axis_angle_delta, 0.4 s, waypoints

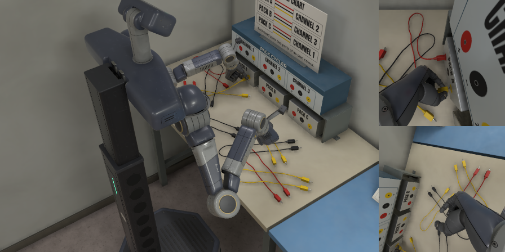R 419 -212 1034, 52 73 -43, 19 -60 -78, 13, tips 15 27 124, 15 66 125, 6 44 75, -10 40 66, -22 39 60. L 637 230 899, 58 -38 -72, 12 -83 54, 0, tips 15 -37 124, 15 -60 125, 7 -45 62, -10 -43 56, -22 -42 51. Base. Camera -449 -1173 2266, 34 64 -69, 85 -53 -6

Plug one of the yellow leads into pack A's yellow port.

right position: 0.1 0.0 0.0; rotation: -0.39 0.92 0.06 0.1; gripper: 1.3; thumb: 0.0 0.0 0.0; index: -0.1 0.1 0.0; middle: 0.0 0.0 0.0; ring: 0.0 0.0 0.0; little: 0.0 0.0 0.0
left position: 1.2 -0.1 0.3; rotation: 0.05 0.15 0.99 9.5; gripper: 0.0; thumb: 0.5 -2.4 -1.0; index: 0.5 2.5 -1.1; middle: 0.0 0.0 0.0; ring: 0.0 0.0 0.0; little: 0.1 0.1 0.0
base: 0.0 0.0 0.0
